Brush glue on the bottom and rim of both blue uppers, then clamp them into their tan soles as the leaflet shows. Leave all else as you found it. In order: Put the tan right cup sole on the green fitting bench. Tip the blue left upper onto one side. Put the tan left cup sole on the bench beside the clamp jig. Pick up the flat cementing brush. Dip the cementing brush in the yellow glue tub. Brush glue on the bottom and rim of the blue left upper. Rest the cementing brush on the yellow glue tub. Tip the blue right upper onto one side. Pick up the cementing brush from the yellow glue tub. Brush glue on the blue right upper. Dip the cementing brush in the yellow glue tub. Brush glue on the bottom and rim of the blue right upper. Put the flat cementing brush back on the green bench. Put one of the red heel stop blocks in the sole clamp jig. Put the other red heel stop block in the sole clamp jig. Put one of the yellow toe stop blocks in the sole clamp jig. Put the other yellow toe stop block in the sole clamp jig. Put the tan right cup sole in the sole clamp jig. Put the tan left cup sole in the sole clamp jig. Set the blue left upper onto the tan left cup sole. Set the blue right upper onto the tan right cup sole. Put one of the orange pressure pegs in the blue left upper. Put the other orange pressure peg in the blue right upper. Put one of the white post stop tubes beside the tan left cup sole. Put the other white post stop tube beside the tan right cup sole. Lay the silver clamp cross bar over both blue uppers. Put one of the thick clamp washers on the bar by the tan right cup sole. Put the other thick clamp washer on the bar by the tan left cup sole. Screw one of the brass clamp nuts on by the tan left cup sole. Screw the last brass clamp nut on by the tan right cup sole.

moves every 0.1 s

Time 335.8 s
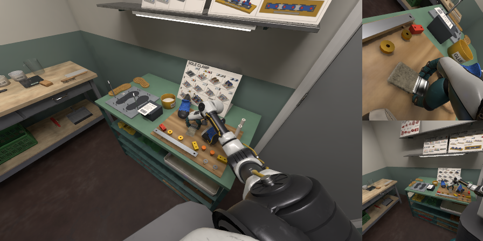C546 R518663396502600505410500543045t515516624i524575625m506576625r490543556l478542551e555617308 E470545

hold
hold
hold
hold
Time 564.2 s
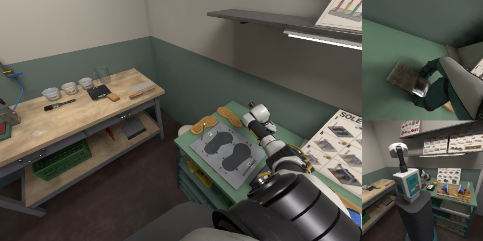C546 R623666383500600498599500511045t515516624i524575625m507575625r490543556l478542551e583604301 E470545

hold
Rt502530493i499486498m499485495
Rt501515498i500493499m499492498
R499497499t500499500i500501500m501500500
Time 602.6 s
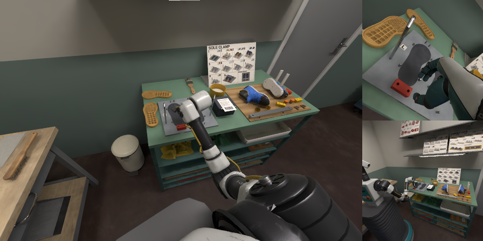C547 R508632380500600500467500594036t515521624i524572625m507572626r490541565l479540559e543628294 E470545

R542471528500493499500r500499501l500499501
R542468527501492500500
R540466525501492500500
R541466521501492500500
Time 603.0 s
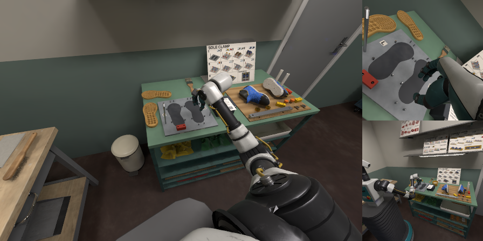C547 R525620391501600501456500590036t515521624i524572625m507572626r490540566l479539560e566612306 E470545

R540471518500493500500
R535478513500495501500
R527484509499497501500
R514491503
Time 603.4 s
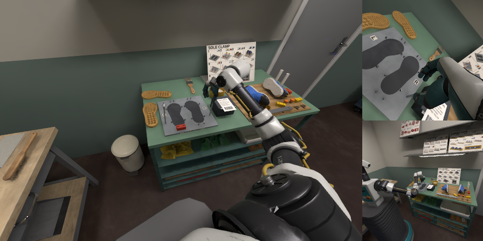C547 R539612397500600500450500587036t515521624i524572625m507572626r490540566l479539560e582596309 E470545

R504496500
hold
hold
hold
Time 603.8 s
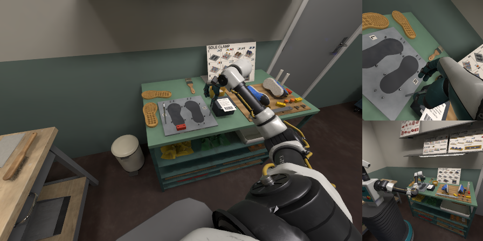C547 R539612397500600500450500587036t515521624i524572625m507572626r490540566l479539560e583594309 E470545

hold
R499499499
hold
hold
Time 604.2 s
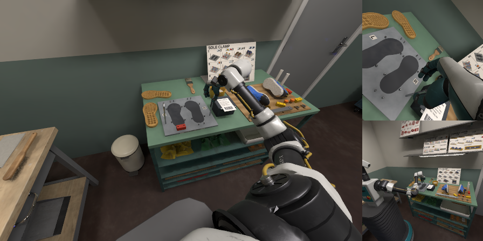C547 R539612397500600500450500587036t515521624i524572625m507572626r490540566l479539560e583595309 E470545

R499498499
hold
hold
B500499500
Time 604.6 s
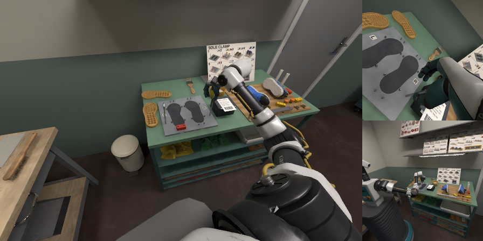C547 R539612397500600500450500587036t515521624i524572625m507572626r490540566l479539560e583595309 E470545

B499497500
B498493500
B498489500
R501499499 B498485499
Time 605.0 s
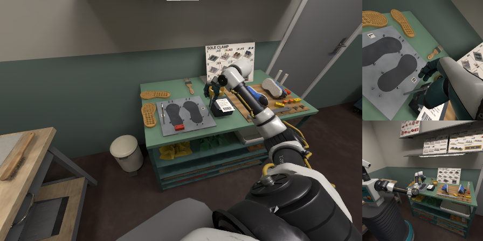C547 R539612397500600500450500587036t515521624i524572625m507572626r490540566l479539560e583595309 E470545

B497481499
B496478500
B495475500
B495472500
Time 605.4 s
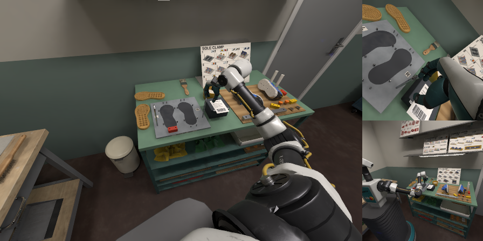C547 R539612397500600500450500587036t515521624i524572625m507572626r490540566l479539560e582595309 E470545

B494469499
B494466499
B493463499
B493461500
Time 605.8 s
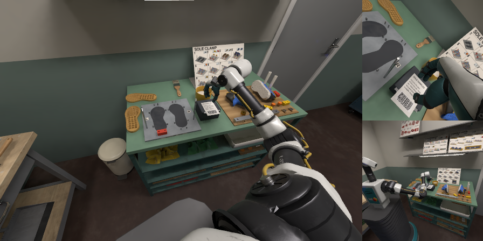C547 R539612397500600500450500587036t515521624i524572625m507572626r490540566l479539560e581595309 E470545

B493459500
B492457499
B492456499
B492455499
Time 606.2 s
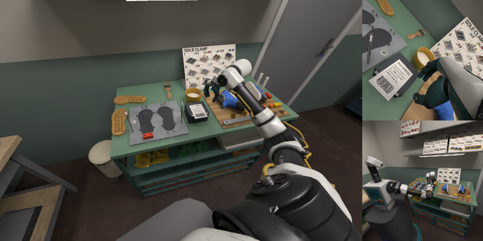C547 R539612397500600500450500587036t515521624i524572625m507572626r490540566l479539560e581595308 E470545

B491453499
B491452499
B491452499
B492453499
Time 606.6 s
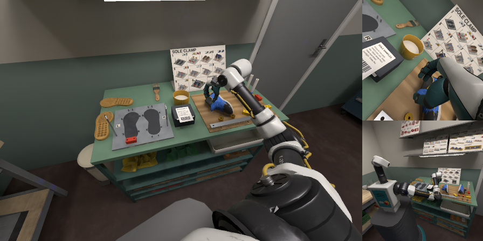C547 R539612397500600500450500587036t515521624i524572625m507572626r490540566l479539560e580595308 E470545

B492453500
B491453500
B491453499
B492456499
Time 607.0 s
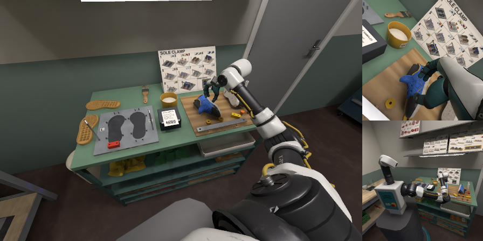C547 R539612397500600500450500587036t515521624i524572625m507572626r490540566l479539560e580595308 E470545

B492456499
B492458499
B493460499
B494462500
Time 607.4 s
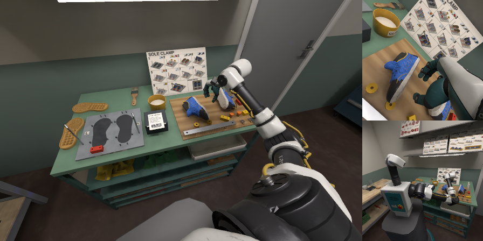C547 R539612397500600500450500587036t515521624i524572625m507572626r490540566l479539560e580595308 E470545

B494465500
B494468499
B494470499
B495473500
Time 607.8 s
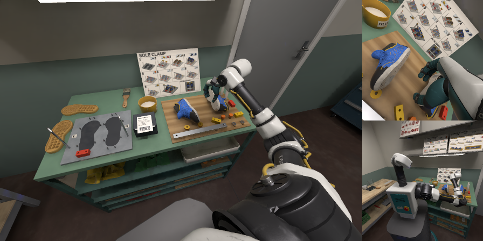C547 R539612397500600500450500587036t515521624i524572625m507572626r490540566l479539560e581595309 E470545

B496477500
B497481500
B497484500
B497487499
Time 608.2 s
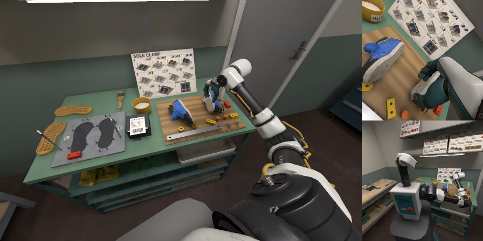C547 R538612396500600500450500587036t515521624i524572625m507572626r490540566l479539560e582595309 E470545

B498491499
B499495500
hold
hold
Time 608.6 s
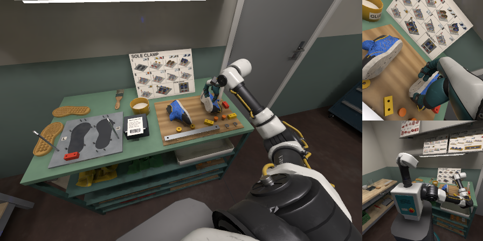C547 R538612397500600500450500587036t515521624i524572625m507572626r490540566l479539560e582595309 E470545

hold
hold
hold
R510502506500502500500t500492500i500508500m500508500
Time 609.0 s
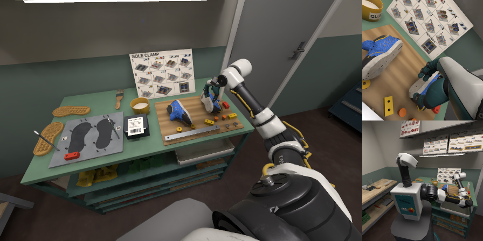C547 R539612397500600500450500587037t515521624i524572625m507573626r490540566l479539560e583595309 E470545

R521506514500504500500t500487500i500513500m500513500
R533510522501506500500
R540513528502508501500
R545515530502509501500
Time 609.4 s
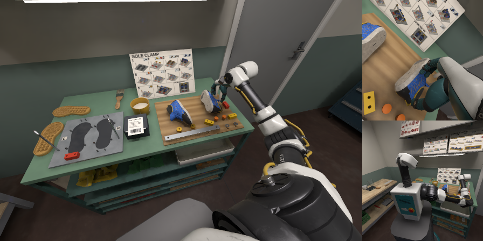C547 R554617407499600501459499591061t515509624i524585625m507585625r490540566l479539560e583593310 E470545

R546517530502509501500
R544516530504508501500
R541514529505508501500
R533511523505507500500
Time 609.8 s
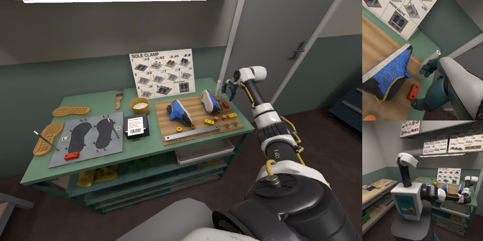C547 R572625420497600505470494595062t515508624i524585625m507585625r490540566l479539560e577592315 E470545

R523508517504505500500
R511503508503503500500
hold
R500497498
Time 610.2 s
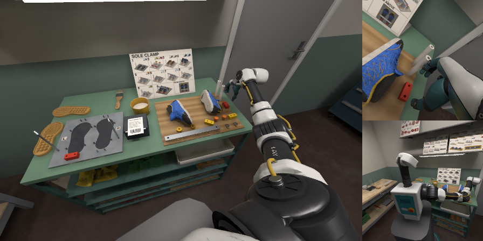C547 R576627424497600508473491596062t515508624i524585625m507585625r490540566l479539560e574591318 E470545

hold
hold
hold
hold
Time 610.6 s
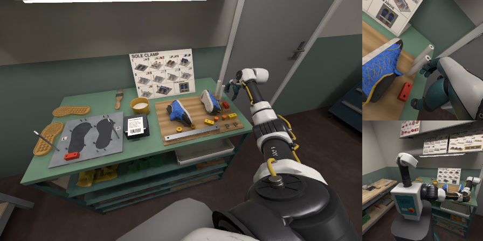C547 R576626424497600508473491596062t515508624i524585625m507585625r490540566l479539560e574591318 E470545

R499497498
hold
hold
hold
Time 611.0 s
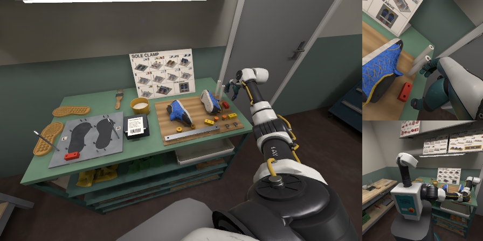C547 R576626424497600508473491596062t515508624i524585625m507585625r490540566l479539560e574591318 E470545

R498511497
R497524497
R497532497
R498531498
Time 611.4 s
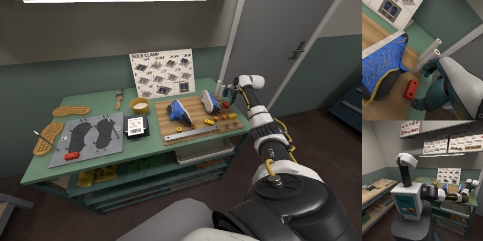C547 R575637424497600508473491596062t515508624i524585625m507585625r490540566l479539560e572594317 E470545

R499528498
R499523498
R499512498
R499503498
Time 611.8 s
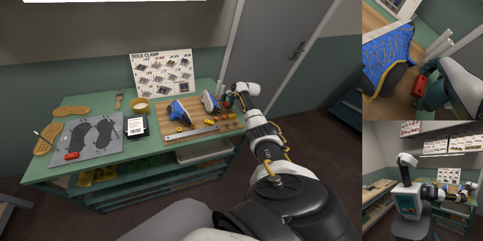C547 R575645424497600508473491596062t515508624i524585625m507585625r490540566l479539560e569596318 E470545

hold
hold
hold
Rt500506500i500495500m500495500
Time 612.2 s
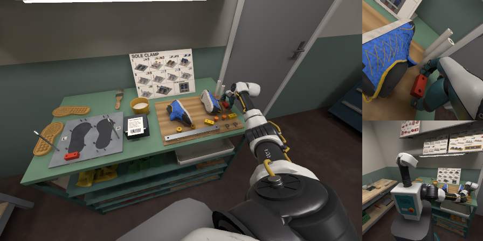C547 R575645424497600508473491596062t515508624i524585625m507585625r490540566l479539560e569596318 E470545

hold
Rt500506500i500495500m500495500
Rt500504500i500495500m500495500
Rt500504500i500495500m500495500
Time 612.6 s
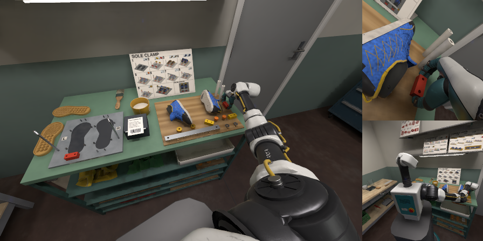C547 R575645424497600508473491596050t515514625i524579625m507579626r490540566l479539560e569596318 E470545

Rt500499500i500499500m500499500
Rt500508499i499498500m500497499r500500499l500501499
Rt501517497i499494499m499494498r500500497l501500497
Rt501523496i499490499m499490497
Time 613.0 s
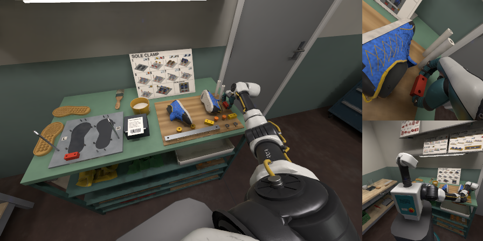C547 R575645424497600508473491596048t515516624i523578625m506578625r490540564l479539558e569596318 E470545

Rr500500497l501501497
Rt501522496i499488498m500488497r500500497l501500497
R500495498r500500497
R499482497500499499500r500500497l500500498
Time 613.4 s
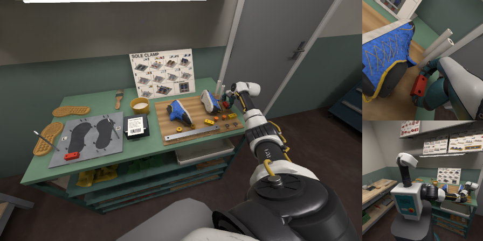C547 R575645424497600508473491596047t515516624i523577625m506578625r490540561l480539555e569596318 E470545

R498466495498500498500
R493450488493500496500r500501497l500500498
R486442482489502494500
R476447479486510492500l500501498
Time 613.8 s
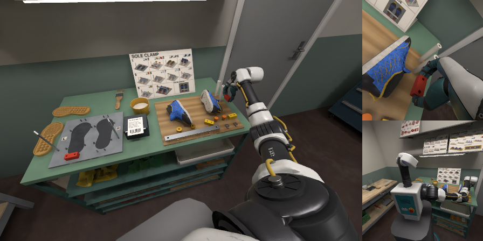C547 R572625419504600498475503597047t515516624i523577625m506577625r491540558l479539553e572593318 E470545

R466460479486520492500r499501498
R454477484491529495500
R448490489497536497500
R453496490504538498500r500502499l500501499
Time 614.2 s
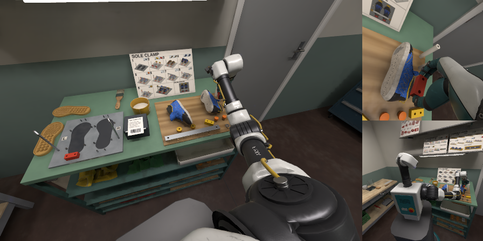C547 R554617412506599486519513597047t515516624i523577625m506577625r490541556l479541552e556598322 E470545

R462495488509537498500
R469498487511532498500
R472501488511526499500
R476503490510519499500
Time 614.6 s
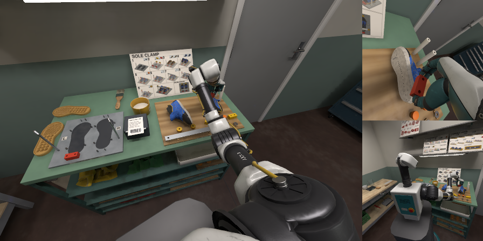C547 R542617409504600500558498581047t515516624i523577625m506577625r490543556l478541551e541606320 E470545

R482503492507513499500
R490501496503506500500
R496499498501502500500
hold
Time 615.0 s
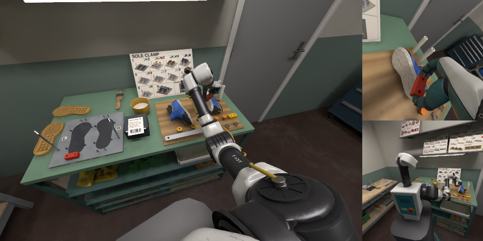C547 R538618408505600504565494576047t515516624i523577625m506577625r490543556l478541551e536609318 E470545

R500498498
hold
hold
hold
